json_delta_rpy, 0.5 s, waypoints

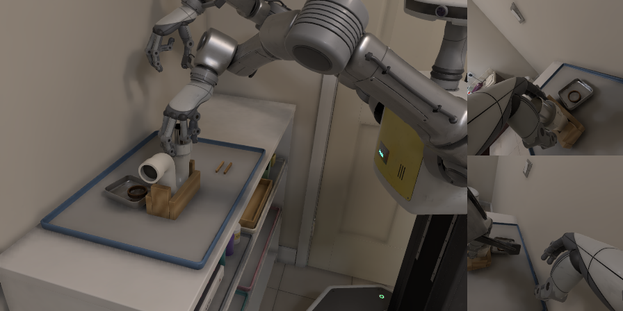R 688 -187 281, 0 0 -100, 94 35 0, 53, tips 13 16 134, 26 86 136, 6 86 136, -11 43 72. L 656 4 144, -1 -1 -100, -62 -79 2, 64, tips 12 -11 134, 25 -91 136, 7 -91 135, -11 -44 71. Camera 604 824 539, -8 -88 -46, -100 7 4

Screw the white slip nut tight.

{"right": {"position": {"x": -0.1, "y": 0.1, "z": -0.1}, "grip": 0.52, "thumb": {"thumb_x": 0.3, "thumb_y": 0.0, "thumb_z": 0.0}, "index": {"index_x": 0.0, "index_y": -0.5, "index_z": 0.0}, "middle": {"middle_x": 0.0, "middle_y": -0.2, "middle_z": -0.1}, "ring": {"ring_x": 0.0, "ring_y": 0.0, "ring_z": -0.8}}, "left": {"position": {"x": 0.1, "y": -1.7, "z": 2.2}, "rotation": {"roll": 0.8, "pitch": -0.3, "yaw": 23.0}, "grip": 0.50, "thumb": {"thumb_x": 1.1, "thumb_y": -5.7, "thumb_z": 0.5}, "index": {"index_x": 0.1, "index_y": 3.5, "index_z": 0.1}, "middle": {"middle_x": 0.0, "middle_y": 7.8, "middle_z": 0.1}, "ring": {"ring_x": 0.0, "ring_y": 0.0, "ring_z": 0.1}}}
